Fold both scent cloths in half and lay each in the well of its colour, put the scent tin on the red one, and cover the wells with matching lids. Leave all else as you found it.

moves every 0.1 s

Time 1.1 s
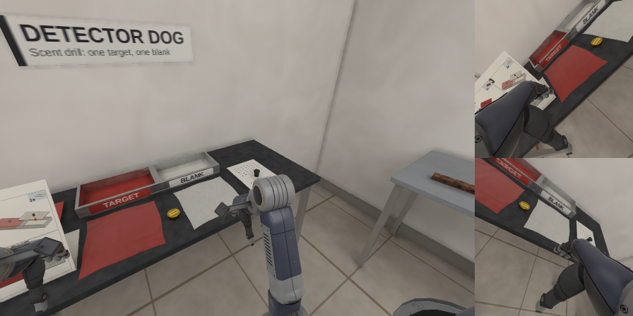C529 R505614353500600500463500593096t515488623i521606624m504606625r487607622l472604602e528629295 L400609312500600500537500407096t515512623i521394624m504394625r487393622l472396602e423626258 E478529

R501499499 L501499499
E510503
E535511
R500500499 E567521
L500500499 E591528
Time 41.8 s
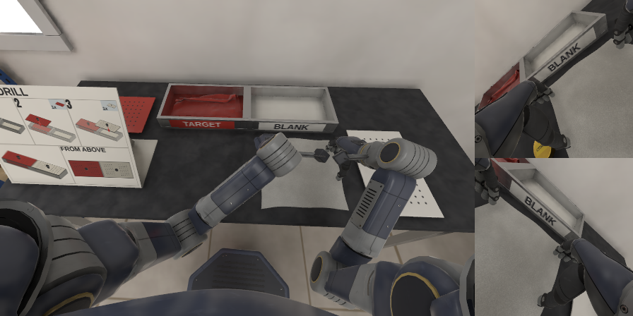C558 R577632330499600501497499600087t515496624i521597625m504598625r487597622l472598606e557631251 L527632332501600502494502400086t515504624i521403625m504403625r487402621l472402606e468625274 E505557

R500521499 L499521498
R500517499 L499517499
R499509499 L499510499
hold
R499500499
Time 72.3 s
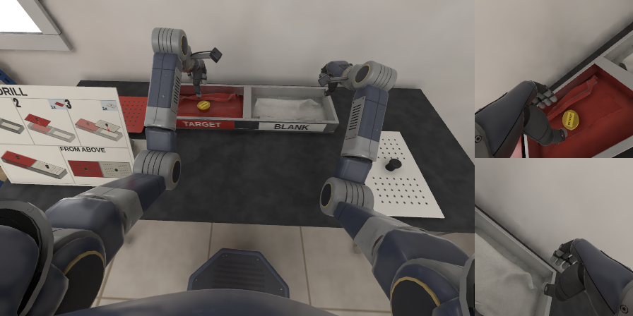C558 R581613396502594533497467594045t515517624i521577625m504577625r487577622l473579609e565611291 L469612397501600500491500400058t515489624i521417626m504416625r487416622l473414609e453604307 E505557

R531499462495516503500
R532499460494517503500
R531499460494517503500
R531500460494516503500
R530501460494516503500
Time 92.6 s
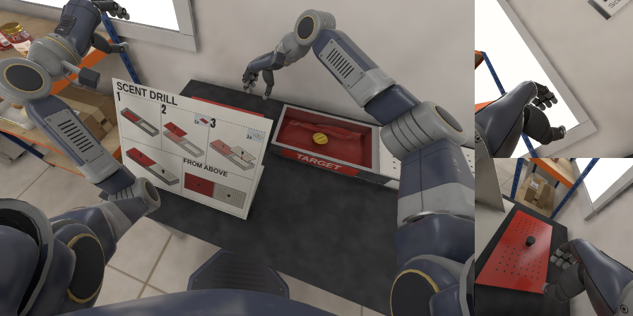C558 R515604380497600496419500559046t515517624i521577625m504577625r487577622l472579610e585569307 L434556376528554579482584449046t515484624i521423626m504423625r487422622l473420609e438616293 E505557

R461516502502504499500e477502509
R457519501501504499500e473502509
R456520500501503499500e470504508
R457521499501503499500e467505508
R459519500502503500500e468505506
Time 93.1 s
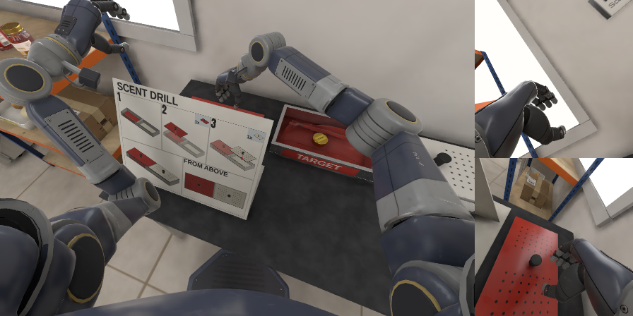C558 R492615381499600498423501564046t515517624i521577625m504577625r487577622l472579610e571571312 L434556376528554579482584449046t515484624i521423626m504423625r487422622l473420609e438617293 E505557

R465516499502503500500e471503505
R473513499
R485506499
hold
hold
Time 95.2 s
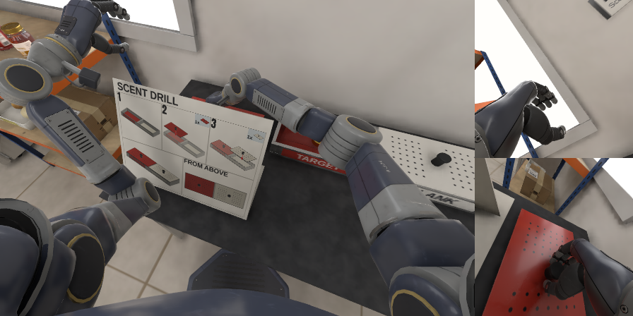C558 R482636381499600499424500565032t515523624i521570626m504570625r487569622l473575610e559581311 L434556376528554579482584449046t515484624i521423626m504423625r487422622l473420609e438617293 E505557

Ri500494500m500495500r500494500l500496500
Rt500504500i500494500m500495500r500494500l500496500
Rt500504500i500494500m500495500r500494500l500496500
Rt500504500i500494500m500495500r500494499l500495500
Rt500504500i500499500m500495500r500494499l500495500
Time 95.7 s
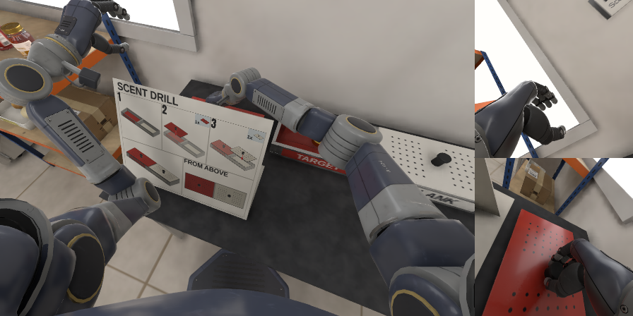C558 R482636381499600499424500565022t515527625i521564626m504563626r487560622l473569610e559581311 L434557376528554579482584449046t515484624i521423626m504423625r487422622l473420609e438617293 E505557

Rt500504499i500496499m500499499r500498500l500491500
Rt501510497i500493497m500498498
Rt501516495i499490497m501496498
Rt501516495i499490497
Rt501516495i499489497m500495498r500499500l500499500
Rm500494498
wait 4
R502499499
hold
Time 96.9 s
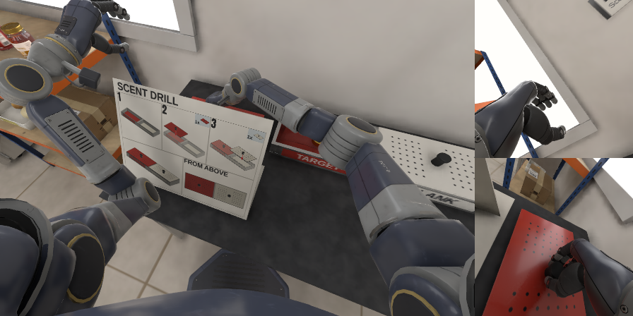C558 R483636381499600499424500565019t515530624i521564626m504563625r487557622l472559610e559581311 L434557376528554579482584449046t515484624i521423626m504423625r487422622l473420609e438617293 E505557

hold
R501487499e501491503
R501474499e503485505
R500463499e503482505
R502459498
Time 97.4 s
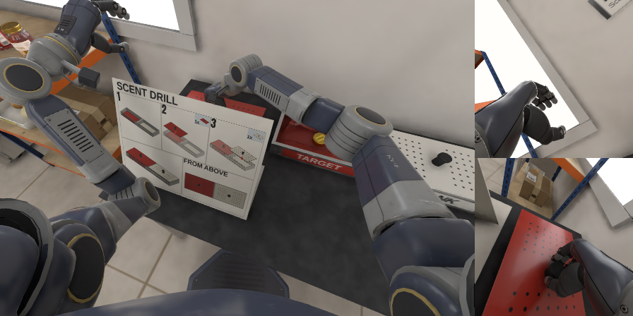C558 R483625381499600499424500565019t515530624i521564626m504563625r487557622l472559610e561576312 L434556376528554579482584449046t515484624i521423626m504423625r487422622l473420609e438616293 E505557

R512461495
R523469492
R538481489
R548492486e543503489
R553498485e545506484
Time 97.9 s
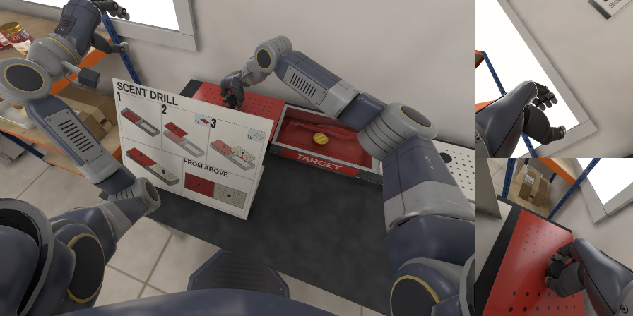C558 R501614376499600500424500565019t515530624i521564626m504563625r487557622l472559610e577572310 L434556376528554579482584449046t515484624i521423626m504423625r487422622l473420609e438616293 E505557

R553499484e543507481
R552499484e540508478
R552500484e536507477
R551499485e533507475
R551499485e530507474
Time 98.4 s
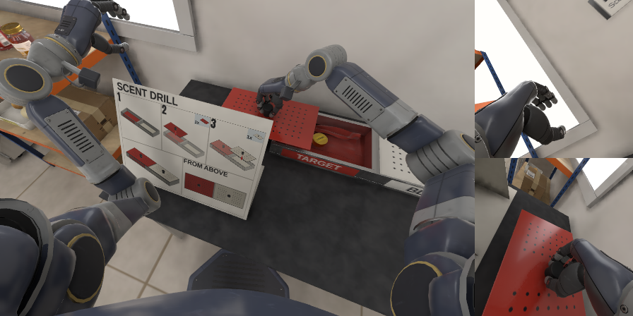C558 R526614369499600500424500565019t515530624i521564626m504563625r487557622l472559610e599577297 L434556376528554579482584449046t515484624i521423626m504423625r487422622l473420609e438617293 E505557

R549499486e527506474
R548499486e524505474
R547499486e521505474
R547498486e519504474
R547498486e517504474
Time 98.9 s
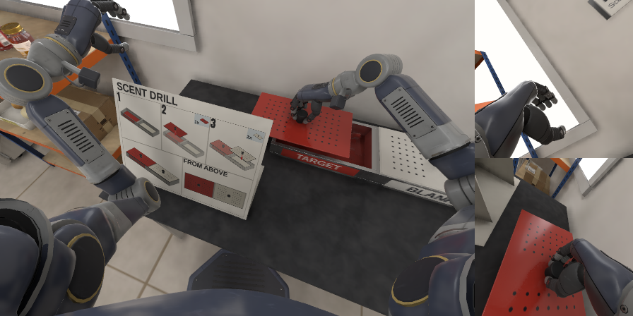C558 R555614361499600500424499565019t515530624i521564626m504563625r487557622l472559610e612580282 L434556376528554579482584449046t515484624i521423626m504423625r487422622l473420609e438616293 E505557

R547499486e514503476
R544499487e512502478
R538500488e509502482
R526506491e505504487
R513510495
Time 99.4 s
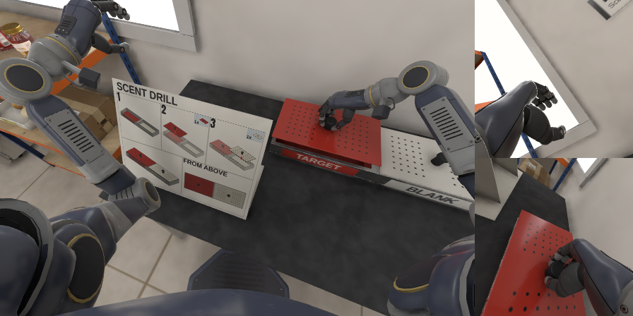C558 R574616356499600499424499565019t515530624i521564626m504563625r487557622l472559610e618582270 L434556376528554579482584449046t515484624i521423626m504423625r487422622l473420609e437616293 E505557

R504507498
hold
hold
hold
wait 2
R499498499
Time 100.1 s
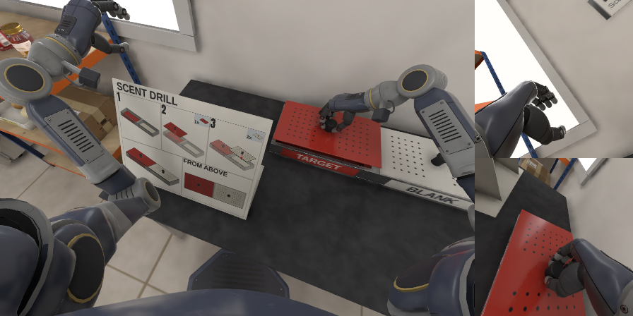C558 R575618356499600499424500565019t515530624i521564626m504563625r487557622l472559610e618583269 L434556376528554579482584449046t515484624i521423626m504423625r487422622l473420609e438616293 E505557

R498498499
hold
hold
hold
R500499499499500500500
R501501498497499500500
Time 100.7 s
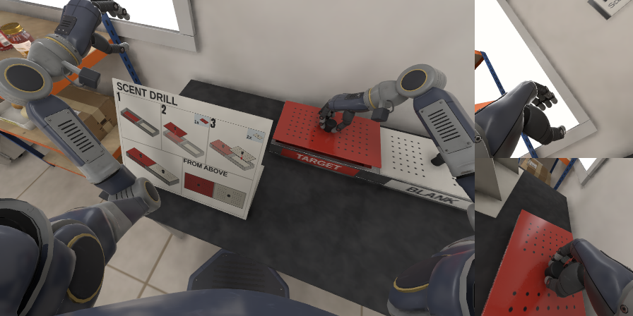C558 R575618356499600498424500565019t515530624i521564626m504563625r487557622l472559610e618583269 L434556376528554579482584449046t515484624i521423626m504423625r487422622l473420609e438616293 E505557

R501503498496499500500
R500504498
R499503499
R499502500
R498501501
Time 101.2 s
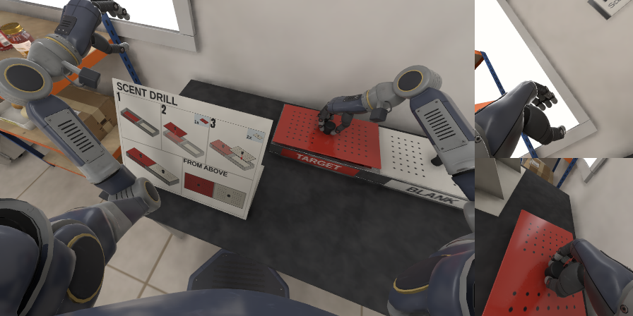C558 R575621355499600495424503564019t515530624i521564626m504563625r487557622l472559610e618584270 L434556376528554579482584449046t515484624i521423626m504423625r487422622l473420609e438616293 E505557

R498500503
R498500503
R499500501501500500500t501514496m501493497
R499502499502500501500
R499502498503500501500
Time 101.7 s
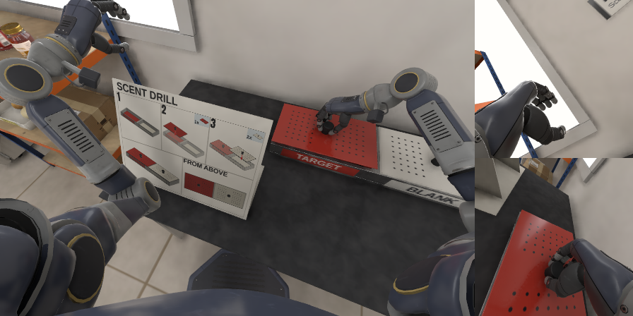C558 R575622357498600496424501564019t515529624i521563626m504563625r487557622l472559610e617585271 L434556376528554579482584449046t515484624i521423626m504423625r487422622l473420609e438616293 E505557

R500502498504500501500
R500503498504500500500
R500503497
R500501497501500500500
R500500497
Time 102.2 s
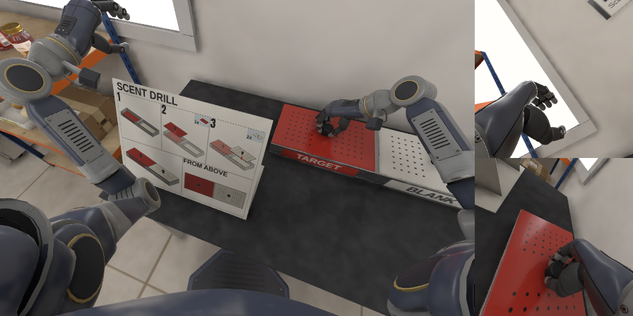C558 R575624356498600501424498564019t515529624i521563626m504563625r487557622l472559610e617588268 L434556376528554579482584449046t515484624i521423626m504423625r487422622l473420609e438616293 E505557

hold
hold
R500500499
hold
R500498499
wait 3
R499499499t500509498i500493498m500496499
Rt500502500i500499500m500499500
Rt500499500i500501500m500501500r500501500l500501500
Rt500498500i500503500m500503500r500503500l500503500
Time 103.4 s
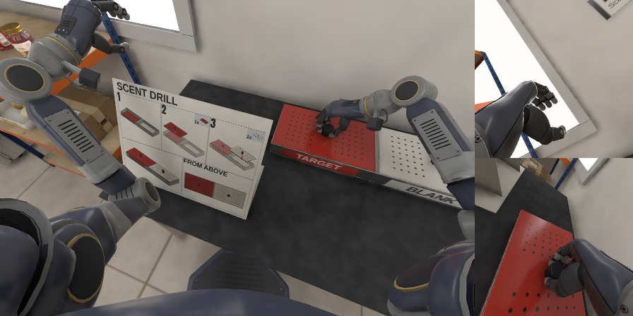C558 R575624356498600501424498564021t515528624i521564626m504564626r487557622l472559610e617588268 L434556376528554579482584449046t515484624i521423626m504423625r487422622l473420609e438616293 E505557

Rt500497500i500504500m500504500r500505500l500505500
R500500499t500494500i500507500m500506500r500509500l500508500
Rt500492500i500508500m500508500r500515500l499514500
Rr500511500l500513500
Rt500495500r500507500
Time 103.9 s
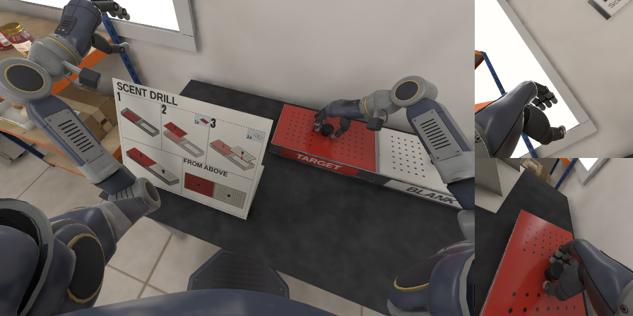C558 R575624356498600501424498564039t515520624i521574626m504573626r487573622l472576610e617588268 L434556376528554579482584449046t515484624i521423626m504423625r487422622l473420609e438616293 E505557

hold
Rt500497500
hold
R500496499
R500486499t500499500
R499475499t500501500
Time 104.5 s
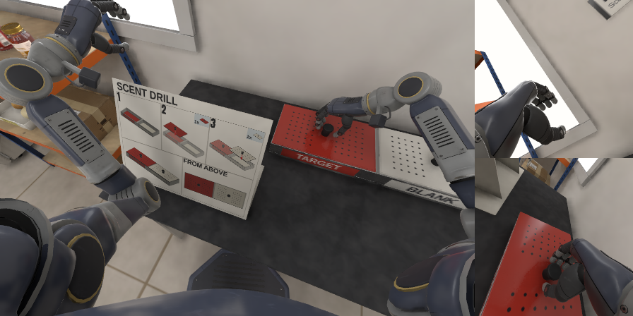C558 R575620356498600501424498565042t515517624i521574626m504574626r487574622l472577610e617587268 L434556376528554579482584449046t515484624i521423626m504423625r487422622l473420609e438616293 E505557

R499466499t500502500
R498463495500499500500e505480507
R493465486500496500500e506482502
R487470476500492500500e506487497
R481477466500488499500
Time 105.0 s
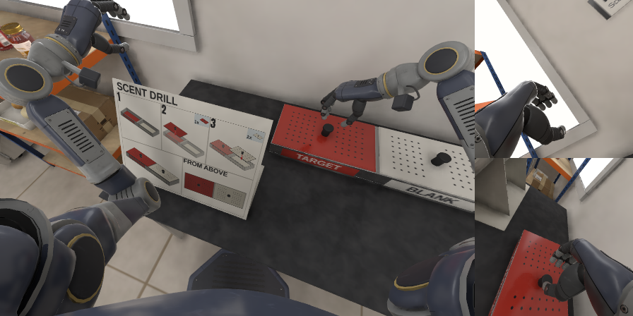C558 R571602349498600501418498558040t515519624i521574626m504574626r487574622l472577610e621578268 L434556376528554579482584449046t515484624i521423626m504423625r487422622l473420609e438616293 E505557

R477483461499486499500
R476485459499486499500
R478487462499487499500e503497494
R482489468499489500500e503496495
R487492477499492500500
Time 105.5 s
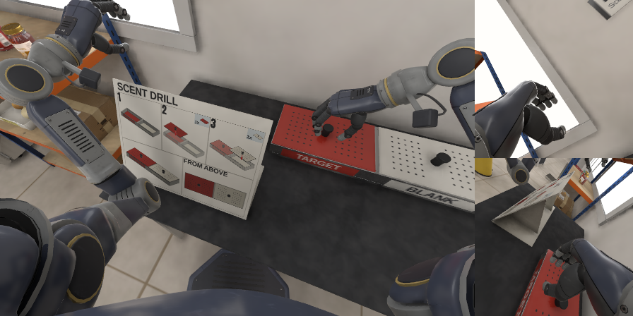C558 R560596329500600500407500537040t515519624i521574626m504574626r487574622l472577610e623577264 L434556376528554579482584449046t515484624i521423626m504423625r487422622l473420609e438617293 E505557

R493496488
hold
hold
hold
hold
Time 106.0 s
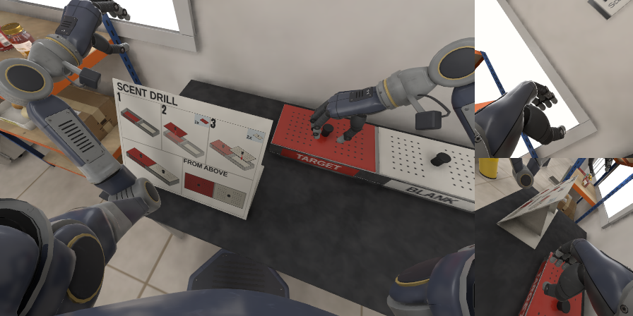C558 R559595328500600499406500535040t515519624i521574626m504574626r487574622l472577610e623577264 L434557376528554579482584449046t515484624i521423626m504423625r487422622l473420609e438617293 E505557

hold
hold
hold
hold
hold
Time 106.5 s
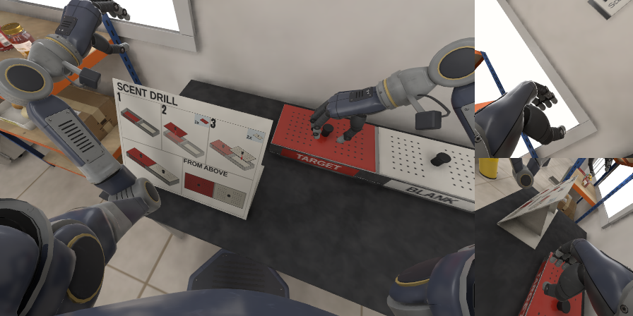C558 R559595328500600499406500535040t515519624i521574626m504574626r487574622l472577610e623577264 L434556376528554579482584449046t515484624i521423626m504423625r487422622l473420609e438617293 E505557

done
